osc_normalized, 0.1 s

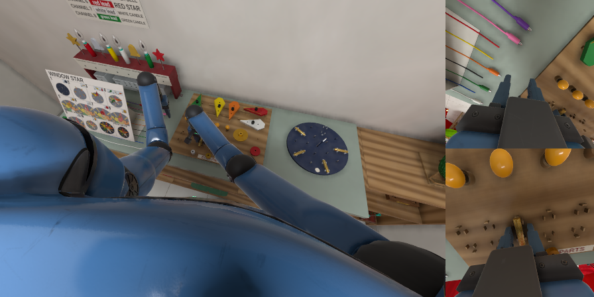R 468 245 23, 0 0 -100, 0 -100 0, 32. L 533 472 82, -1 0 -100, 41 -91 -1, 38. Base. Camera 91 17 761, 44 12 -89, 27 -96 0

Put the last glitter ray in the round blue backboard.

[0.000, 0.000, 0.000, 0.000, 0.000, 0.000, 1.00, 0.000, 0.000, 0.000, 0.000, 0.000, 0.000, 0.19, 0.000, 0.000, 0.000]
